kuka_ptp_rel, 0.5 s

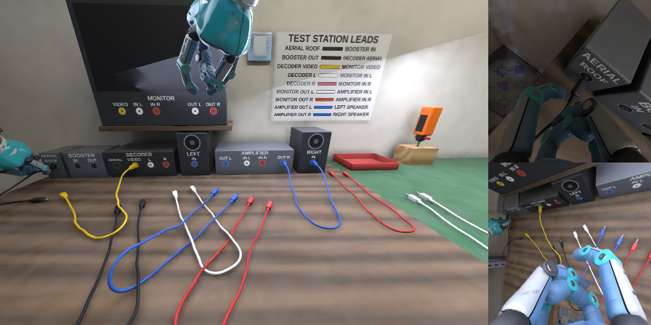R joints 104 34 -76 103 -107 60 56, 477 71 1084, 47 45 -76, -55 -52 -66, 0, tips 0 17 97, 15 0 123, 0 -16 72, -15 0 123. L joints 57 73 -73 59 -100 31 7, 621 623 866, 63 18 -75, 77 -9 63, 0, tips 0 -16 97, 16 0 123, 0 16 72, -15 0 123. Torso joints 427. Base. Head 0 20. Camera 170 0 1060, 94 0 -34, 0 -100 0

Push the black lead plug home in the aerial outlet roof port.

L: PTP_REL {A1 -0.15, A2 0.08, A3 0.00, A4 0.13, A5 -0.08, A6 -0.14, A7 0.11}
L: SET_index({index_x -8.9, index_y 0.0, index_z 0.0})
L: SET_ring({ring_x 8.6, ring_y 0.0, ring_z 0.5})
